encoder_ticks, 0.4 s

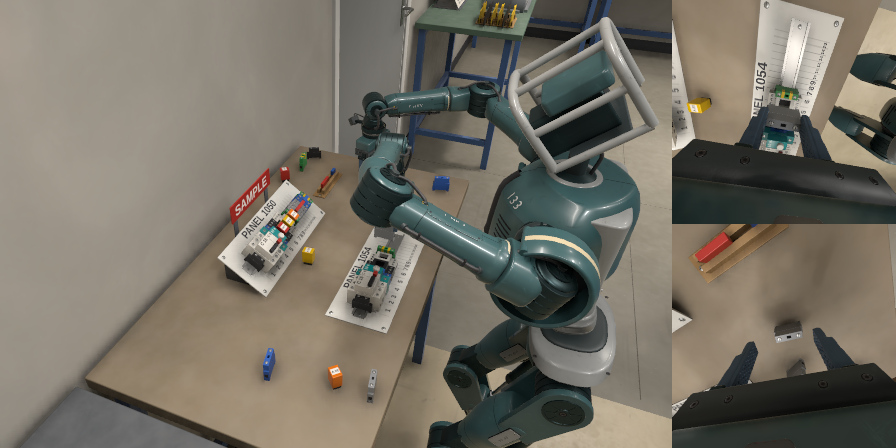R joints 96 51 -98 80 -86 88 -136, 532 -334 86, 0 -1 -100, -26 -96 1, 78. L joints 114 8 -107 95 -66 77 -10, 397 -34 138, 0 1 -100, -100 3 0, 43. Torso joints 395. Base. Camera 137 962 915, 29 -74 -61, -93 -37 1
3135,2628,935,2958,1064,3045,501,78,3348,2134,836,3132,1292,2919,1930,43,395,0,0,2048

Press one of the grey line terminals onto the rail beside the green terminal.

3132,2626,933,2954,1060,3041,488,78,3293,2053,789,3091,1251,2851,1980,32,395,0,0,2048
